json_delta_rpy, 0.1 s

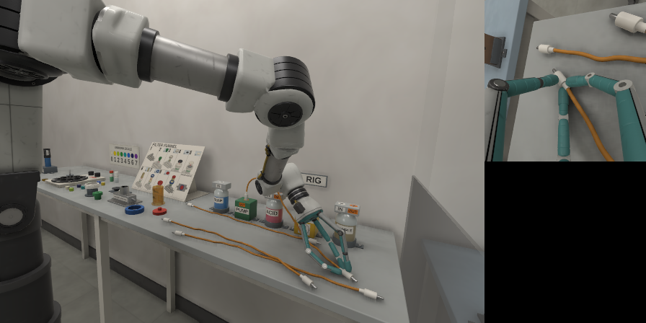R 545 -518 12, -19 -69 -70, 18 67 -72, 10, tips 0 -18 199, 9 3 196, -8 1 196. Base. Camera -36 -650 358, 77 62 -14, 63 -77 3

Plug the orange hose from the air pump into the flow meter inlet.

{"arm": {"grip": 0.00, "index": {"index_x": -0.1, "index_y": 1.5, "index_z": 1.4}, "middle": {"middle_x": -1.4, "middle_y": 2.9, "middle_z": 1.5}}}
